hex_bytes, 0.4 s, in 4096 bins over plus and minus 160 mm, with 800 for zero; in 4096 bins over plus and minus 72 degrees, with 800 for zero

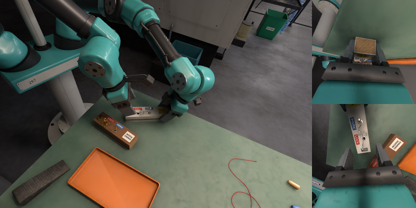R -45 421 350, 37 93 4, 10 0 -99, 58. L 82 484 371, -44 90 -4, 11 1 -99, 45. Camera 508, 8 76 65, 99 -11 0

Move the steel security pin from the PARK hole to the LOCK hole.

92E8169117FA7F97EFA508007FF800800800800A28
